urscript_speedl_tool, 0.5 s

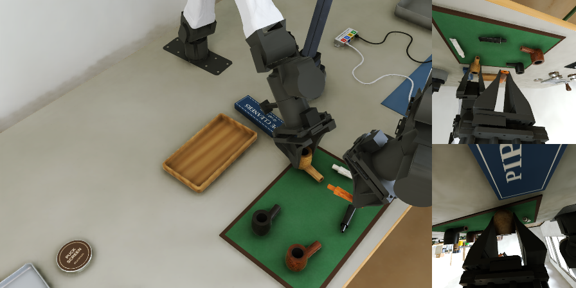R 150 752 610, 37 79 -50, 80 0 60, 36. L 221 662 441, -51 82 25, -61 -14 -78, 13. Camera 772, -3 75 66, 100 4 0

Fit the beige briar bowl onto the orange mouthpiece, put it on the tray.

speedl(in_tool([-0.039, -0.007, -0.063, 0.00, 0.03, 0.00]), a=5) # right
rq_move(147) # right
speedl(in_tool([-0.024, 0.010, 0.015, 0.06, -0.01, 0.08]), a=5) # left
rq_move(226) # left
